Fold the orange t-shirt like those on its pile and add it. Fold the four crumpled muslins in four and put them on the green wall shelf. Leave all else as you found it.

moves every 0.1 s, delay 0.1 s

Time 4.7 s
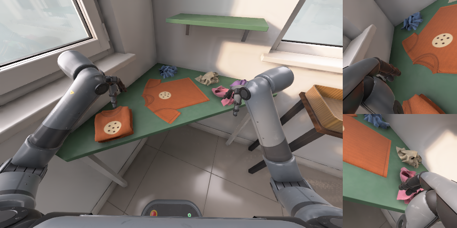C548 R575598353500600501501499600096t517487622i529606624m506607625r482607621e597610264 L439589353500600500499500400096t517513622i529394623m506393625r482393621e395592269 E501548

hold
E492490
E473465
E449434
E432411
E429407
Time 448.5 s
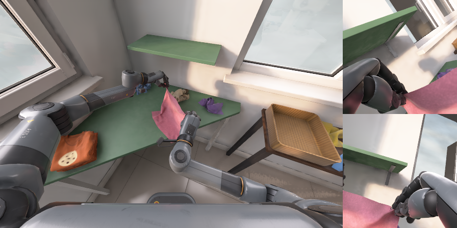C551 R519608335505553585548425544000t516549623i524555626m506550625r487548621e587619252 L491608393551583523431556454000t515457623i524449625m506449627r487453621e410569297 E500550

R483479493500500502500e482505510 L482479493500502502500
R484481493501500502500 L483480493500502502500
R487484494 L486483493499502502500
R490488496500500501500 L489487495
R493491497 L493491497500501501500
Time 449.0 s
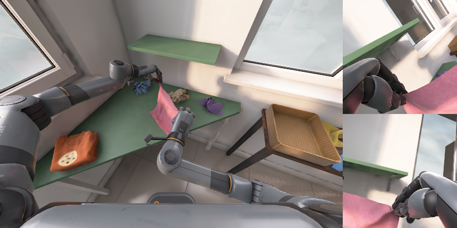C551 R511599332504553585551426544000t516548623i524555626m506550625r487548621e578621256 L483598390549584521428553456000t515457623i524449625m506449627r487453621e403560294 E500550

R496495498 L496496499500501501500
L499498500
hold
hold
hold
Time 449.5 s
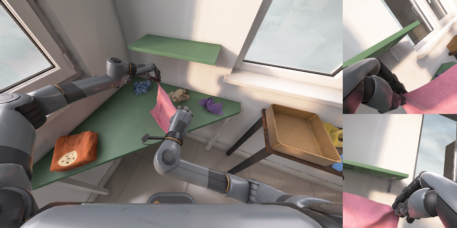C551 R510597331503553585551426544000t516548623i524555626m506550625r487548621e577622256 L482597389548585521427553457000t515457623i524449625m506449627r487453621e402559294 E500550

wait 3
R502503501 L502503501
R504506501 L504506502
R506509502 L507509503500499499500
R508511503 L510512503500499498500
R510514504500500499500 L512515504500499498500
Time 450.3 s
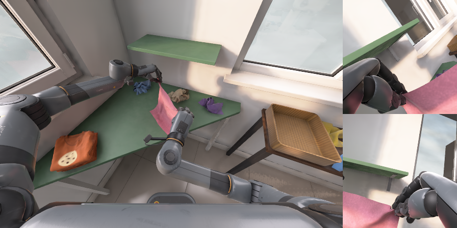C551 R512601332503553585551426544000t516548623i524555626m506550625r487548621e580621255 L485601390550584521428554456000t515457623i524449625m506449627r487453621e405562295 E500550

R511517504 L512516505500499498500
R511518505500499499500 L514517505500499498500
R512517505e516494497 L514518505500498498500
R512517505500500499500 L514517506
R512516504 L514516506500498498500
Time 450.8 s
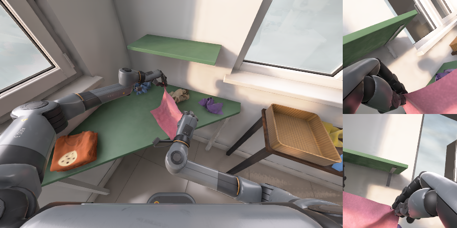C551 R518610335504553585549425544000t516549623i524555626m506550625r487548621e588619252 L492610394552583522431556454000t515457623i524449625m506449627r487453621e411570298 E500550

R512516504500500499500 L514517505
R512517505 L514517505500498498500
R513517505501499498500 L514516506500498498500
R513516505 L514517506500498498500
R513516505500500499500 L515516506500498498500
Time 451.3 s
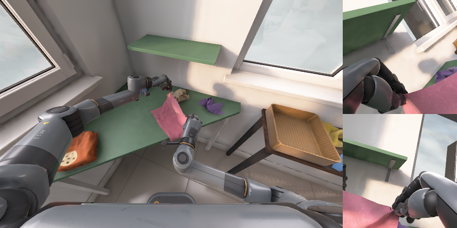C551 R525619338504552586547423544000t516549623i524555626m506550625r487548621e594616250 L500619397555580523435558452000t515457623i524449625m506449627r487453621e420578299 E500550

R513516505499500499500 L515516505501498498500
R513516505499500498500 L514516505501498498500
R513516506500500498500e508495501 L514516505500498498500
R514516506500500497500e508494502 L515515506501498498500
R514515506e507495501 L515515506501497499500
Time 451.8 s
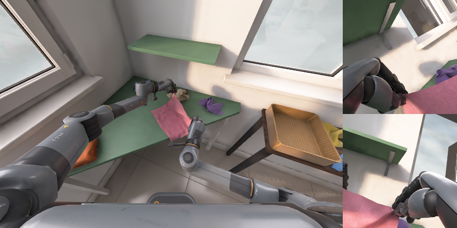C551 R533628341506552585544422545000t516549623i524555626m506550625r487548621e598614249 L507628400557578526439561450000t515457623i524449625m506449627r487453621e432585300 E500550

R512514505499500498500e506496500 L514514505500497499500
R510512504499501498500 L512512504500498499500
R508509503 L509509503501499499500
R506506502500500499500 L506506503501499499500
R503503501
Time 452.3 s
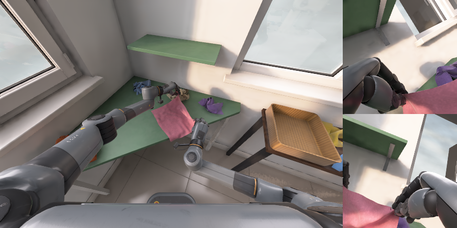C551 R538634343508553585542421545000t516549623i524555626m506550625r487548621e600612249 L513634403558577528441563449000t515457623i524449625m506449627r487453621e442589300 E500550

hold
hold
hold
hold
hold
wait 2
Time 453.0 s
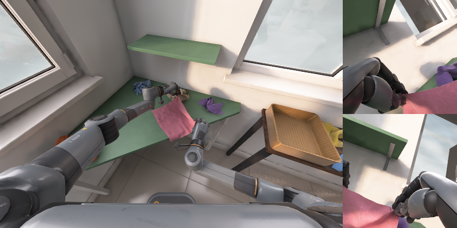C551 R538634343508553585542421545000t516549623i524555626m506550625r487548621e601612249 L513634403558577528442563449000t515457623i524449625m506449627r487453621e442589300 E500550

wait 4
R499498500500499500500 L497498498
R498495499499498500500 L494496497501500501500
R497493499499498500500 L490494496
R495492498499497499500 L487492494501500502500
R493491497499496499500 L484492492502501502500
